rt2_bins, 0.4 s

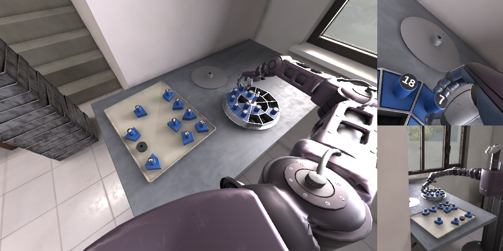R 518 -478 56, 0 2 -100, 100 10 0, 30, tips 12 18 105, 20 61 106, 5 61 105, -9 35 51, -18 34 46. Base. Head -20 57. Camera 116 -27 511, 51 -18 -84, -34 -94 0

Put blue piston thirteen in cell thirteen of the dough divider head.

0 128 128 130 128 128 128 158 129 129 128 128 128 128 128 128 128 128 128 130 128 128 130 128 128 128 128 128
